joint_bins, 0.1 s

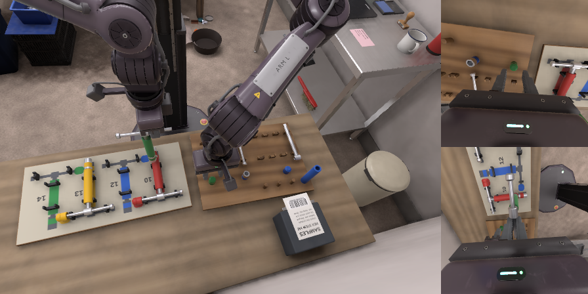R joints 103 25 -113 108 -70 6 82, 428 -75 1016, 0 0 -100, -100 0 0, 7. L joints 69 16 -92 68 -75 -16 141, 508 60 879, 0 0 -100, 0 -100 0, 34. Torso joints 840. Base. Camera 754 -50 1522, -44 21 -87, 23 97 11

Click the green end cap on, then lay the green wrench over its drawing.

128 128 128 128 128 128 128 0 128 128 128 128 128 128 128 78 128 128 128 128
